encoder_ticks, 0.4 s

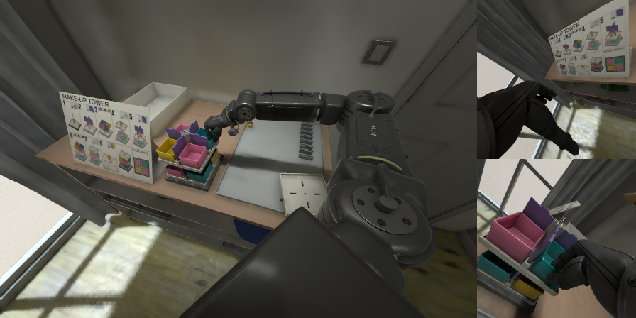R joints 84 72 -91 112 77 -38 12, 533 -250 158, 14 10 -99, 83 53 17, 0, tips 13 31 104, 20 43 106, 4 44 105, -9 36 47, -18 35 43. L joints -24 127 30 118 89 -50 57, 504 264 288, 0 0 -100, -100 0 0, 81, tips 13 10 103, 18 -89 104, 3 -90 105, -11 -90 102, -24 -88 86. Torso joints 738. Base. Head -38 49. Camera 114 -48 565, 52 -40 -75, -61 -79 0
3003,2867,1017,3321,2928,1612,2185,0,13,31,104,20,43,106,4,44,105,-9,36,47,-18,35,43,1771,3493,2385,3393,3058,1478,2691,81,13,10,103,18,-89,104,3,-90,105,-11,-90,102,-24,-88,86,738,0,0,2048,1617,2605

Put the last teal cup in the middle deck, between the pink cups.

3009,2868,1022,3323,2934,1602,2185,7,13,25,104,20,50,105,3,50,105,-9,36,48,-18,34,44,1772,3493,2385,3393,3058,1478,2691,81,13,10,103,18,-89,104,3,-90,105,-11,-90,102,-24,-88,86,738,0,0,2048,1618,2604
